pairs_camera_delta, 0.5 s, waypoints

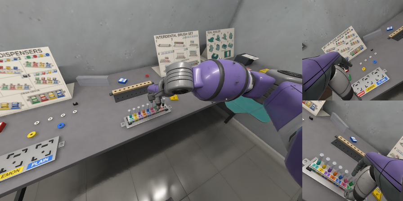R 14 19 466, -1 71 71, -43 -64 64, 25, tips 15 19 124, 15 74 125, 6 43 74, -10 40 66. L -439 80 87, 0 71 70, 43 63 -64, 96, tips 15 12 123, 21 -106 124, 4 -106 125, -13 -107 122. Base. Head -25 45. Camera 440, 0 -71 -70

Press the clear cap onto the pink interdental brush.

R: position x=+5 y=+15 z=+10 rotation rx=-0.6 ry=+0.4 rz=-0.2 grip=+1 thumb thumb_x=+0 thumb_y=+0 thumb_z=+0 index index_x=+0 index_y=+1 index_z=+1 middle middle_x=+0 middle_y=+0 middle_z=+0 ring ring_x=+0 ring_y=+0 ring_z=-1 | L: position x=+0 y=+0 z=+1 | base forward=+0 left=+0 turn_left=+0.0 | head pan=+0.1 tilt=+0.0
